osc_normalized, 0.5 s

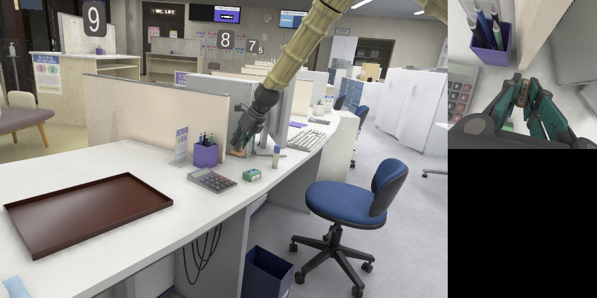R 785 -638 110, 43 -20 -88, -42 -91 0, 15. Camera 474 378 441, 32 -89 -32, -93 -36 8

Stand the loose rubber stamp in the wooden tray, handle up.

[0.027, 0.098, 0.000, 0.005, 0.002, 0.021, 0.81]
